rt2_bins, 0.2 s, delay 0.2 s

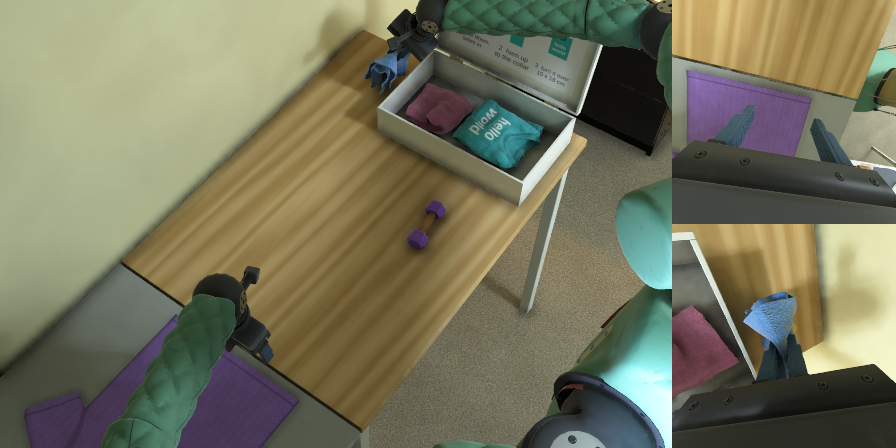R 983 -553 128, 50 3 -87, 86 6 50, 11. L 688 242 181, 1 -18 -98, -100 -7 0, 79. Base. Camera 0 697 1670, 41 -41 -81, -75 -66 -4

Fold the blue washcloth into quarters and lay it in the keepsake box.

0 116 128 125 128 128 128 243 128 128 128 128 128 128 72 128 128 128
